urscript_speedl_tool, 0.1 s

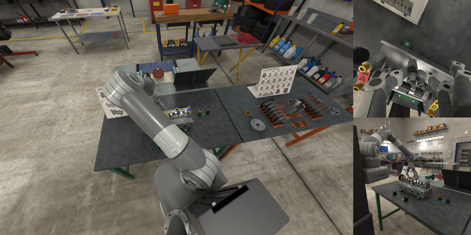R -192 788 622, 0 100 0, 81 0 59, 21, tips 0 -23 175, 30 95 176, 0 22 177, -30 95 176. Base. Head -26 55. Camera 959, 0 82 58, 100 0 0

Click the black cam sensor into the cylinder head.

speedl(in_tool([-0.002, 0.007, 0.043, 0.00, 0.00, 0.00]), a=5)
rq_move(245)
set_thumb([0.000, 0.000, 0.000])
set_index([0.000, 0.000, 0.000])
set_middle([0.000, 0.000, 0.000])
set_ring([0.000, 0.000, 0.000])
set_base([0.000, 0.000, 0.00])
set_head([0.00, 0.00])
